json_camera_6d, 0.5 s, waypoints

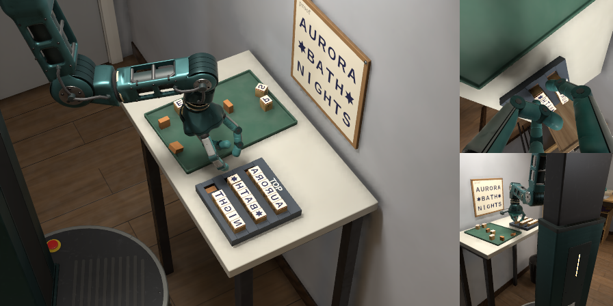R -12 11 1733, 42 77 48, 74 2 -68, 39, tips 0 30 106, 23 13 152, -24 14 153. Base. Camera 1357, -2 -67 -74
{"arm": {"position": [-0.012, 0.011, 1.733], "rotation": [0.527, -0.641, 0.559, 0.737, 0.018, -0.675], "gripper": 0.039, "thumb": [0.000, 0.030, 0.106], "index": [0.023, 0.013, 0.152], "middle": [-0.024, 0.014, 0.153]}, "base": [0.000, 0.000, 0.000]}

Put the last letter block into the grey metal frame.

{"arm": {"position": [0.033, -0.093, 1.825], "rotation": [-0.367, -0.688, 0.626, 0.806, -0.571, -0.156], "gripper": 0.039, "thumb": [0.000, 0.030, 0.107], "index": [0.024, 0.014, 0.153], "middle": [-0.023, 0.013, 0.153]}, "base": [0.000, 0.000, 0.000]}
